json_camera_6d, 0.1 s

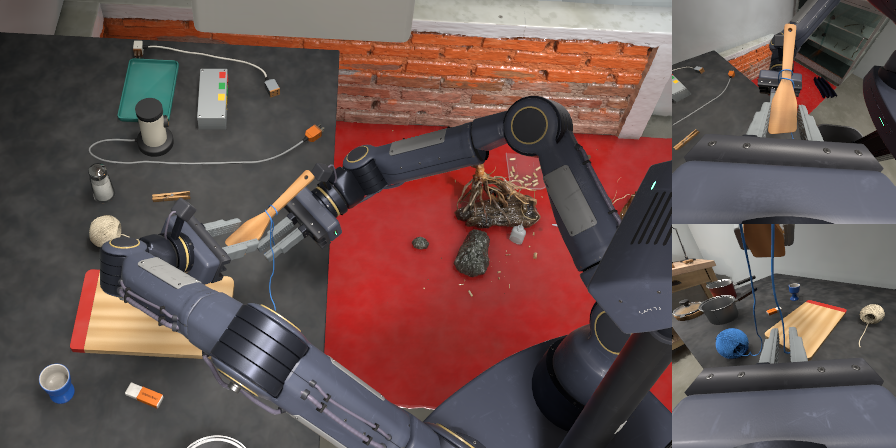R -117 44 1618, -77 62 -16, -62 -67 41, 14. L -150 19 1503, 67 -19 71, 63 66 -42, 38. Camera 2309, 3 -55 -83
{"right": {"position": [-0.117, 0.044, 1.618], "rotation": [-0.144, -0.417, -0.898, -0.623, -0.666, 0.409], "gripper": 0.014}, "left": {"position": [-0.150, 0.019, 1.503], "rotation": [0.389, -0.728, -0.565, 0.628, 0.658, -0.415], "gripper": 0.038}}

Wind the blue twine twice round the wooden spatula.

{"right": {"position": [-0.117, 0.043, 1.619], "rotation": [-0.143, -0.416, -0.898, -0.623, -0.667, 0.409], "gripper": 0.012}, "left": {"position": [-0.150, 0.019, 1.504], "rotation": [0.389, -0.728, -0.565, 0.628, 0.658, -0.415], "gripper": 0.029}}
